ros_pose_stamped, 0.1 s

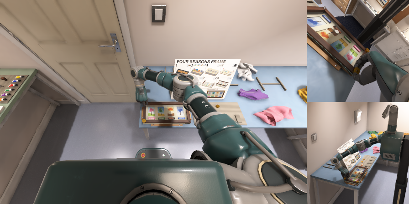R 469 62 835, 0 1 -100, -98 -18 -1, 16, tips 15 31 124, 24 61 125, 6 63 124, -10 43 56, -22 41 51. Base. Head 0 62. Camera 119 0 1494, 47 0 -88, 0 -100 0
pose: {position: {x: 0.4688, y: 0.0616, z: 0.8347}, orientation: {x: -0.769, y: 0.639, z: 0.001, w: 0.004}}
gripper: {position: 0.0157}
thumb: {thumb_x: 0.0149, thumb_y: 0.0315, thumb_z: 0.1235}
index: {index_x: 0.0237, index_y: 0.0613, index_z: 0.1246}
middle: {middle_x: 0.0059, middle_y: 0.0631, middle_z: 0.1241}
ring: {ring_x: -0.0100, ring_y: 0.0425, ring_z: 0.0560}
little: {little_x: -0.0218, little_y: 0.0414, little_z: 0.0511}
base: {forward: 0.0000, left: 0.0000, turn_left: 0.000}
head: {pan: 0.001, tilt: 1.081}

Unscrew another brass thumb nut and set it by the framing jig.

pose: {position: {x: 0.4686, y: 0.0618, z: 0.8332}, orientation: {x: -0.857, y: 0.515, z: -0.001, w: 0.000}}
gripper: {position: 0.0009}
thumb: {thumb_x: 0.0167, thumb_y: 0.0488, thumb_z: 0.1174}
index: {index_x: 0.0222, index_y: 0.0519, index_z: 0.1216}
middle: {middle_x: 0.0057, middle_y: 0.0536, middle_z: 0.1205}
ring: {ring_x: -0.0101, ring_y: 0.0428, ring_z: 0.0558}
little: {little_x: -0.0213, little_y: 0.0413, little_z: 0.0514}
base: {forward: 0.0001, left: 0.0000, turn_left: 0.000}
